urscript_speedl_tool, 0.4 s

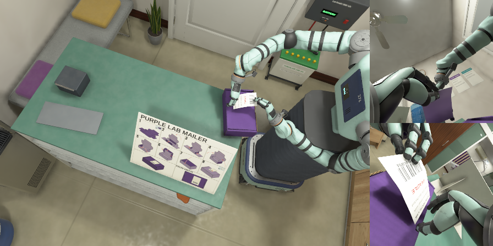R 310 1118 585, -15 99 -2, -15 -4 -99, 37, tips 17 11 105, 18 60 106, 4 61 105. L 422 1069 568, -72 24 66, 31 95 -1, 0, tips 13 -33 103, 18 -41 104, 4 -43 104. Base. Camera 2101, 7 92 38, 100 -8 0

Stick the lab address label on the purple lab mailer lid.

speedl(in_tool([0.000, 0.000, -0.002, 0.00, 0.00, 0.00]), a=5) # right
rq_move(161) # right
set_thumb([-0.004, 0.008, -0.002]) # right
set_index([0.000, 0.000, 0.000]) # right
set_middle([0.000, 0.000, 0.000]) # right
speedl(in_tool([0.000, 0.000, -0.002, 0.00, 0.00, 0.00]), a=5) # left
rq_move(255) # left
set_thumb([0.000, 0.000, 0.000]) # left
set_index([0.000, 0.000, 0.000]) # left
set_middle([0.000, 0.000, 0.000]) # left
set_base([0.000, 0.000, 0.000])
